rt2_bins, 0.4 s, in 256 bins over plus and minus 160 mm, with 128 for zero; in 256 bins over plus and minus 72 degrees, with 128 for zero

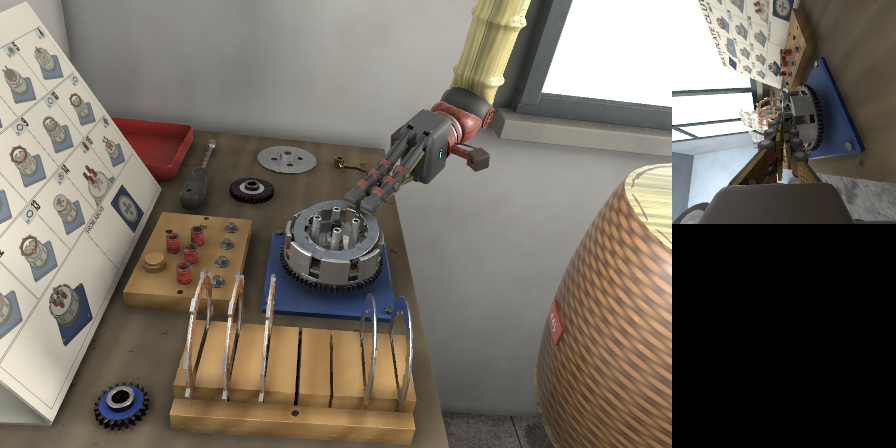R 474 -43 909, 42 87 -25, -10 -22 -97, 1. Base. Camera 432 551 1256, 11 -83 -55, -97 -20 12

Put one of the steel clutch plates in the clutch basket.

0 128 128 128 128 128 128 230 128 128 128
